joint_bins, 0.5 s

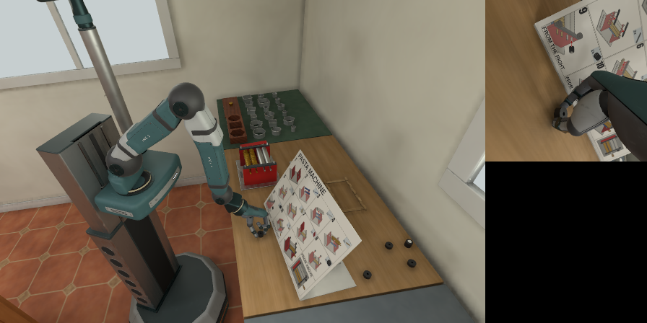R joints -10 45 132 -39 -34, 506 68 16, 22 -30 -93, 81 59 0, 8, tips 15 29 125, 17 61 125, 6 44 72. Torso joints 730. Base. Camera 695 -523 865, -29 73 -62, 95 31 -8

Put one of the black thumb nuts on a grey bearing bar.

128 119 131 133 128 0 128 129 128 128 127 128 128 128 124 128 128 128 128
